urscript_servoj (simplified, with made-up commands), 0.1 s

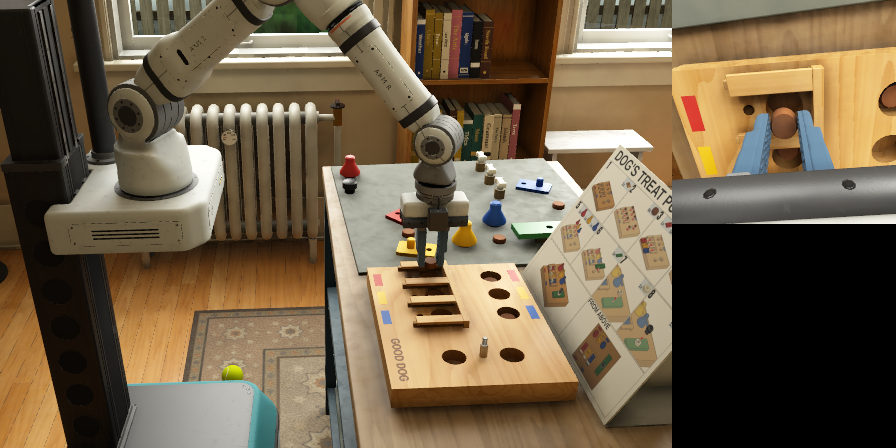R joints 24 44 95 -1 42 63, 560 -234 79, 0 0 -100, 100 5 0, 23. Torso joints 497. Base. Camera 364 -1428 751, 2 89 -45, 100 -2 0
servoj([0.4203, 0.7716, 1.6602, -0.0098, 0.7349, 1.1077])
rq_move(203)
set_torso([0.497])
set_base([0.000, 0.000, 0.0000])

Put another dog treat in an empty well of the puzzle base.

servoj([0.4201, 0.7856, 1.6594, -0.0099, 0.7220, 1.1078])
rq_move(205)
